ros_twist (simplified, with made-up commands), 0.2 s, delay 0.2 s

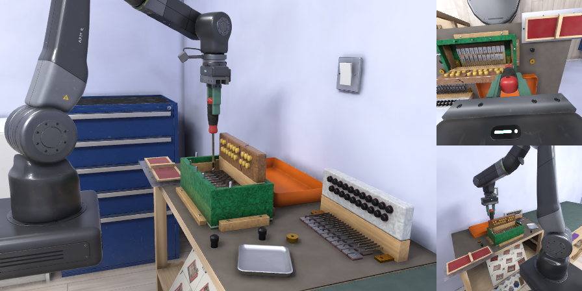R 497 133 236, 0 0 -100, -3 100 0, 31. Base. Camera 161 -893 387, 32 92 -23, 95 -32 1

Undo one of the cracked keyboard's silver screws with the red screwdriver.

twist: {linear: {x: 0.002, y: -0.004, z: 0.000}, angular: {x: 0.00, y: 0.00, z: -1.98}}
gripper: {position: 0.000}
cmd_vel: {linear: {x: 0.000, y: 0.000}, angular: {z: 0.00}}
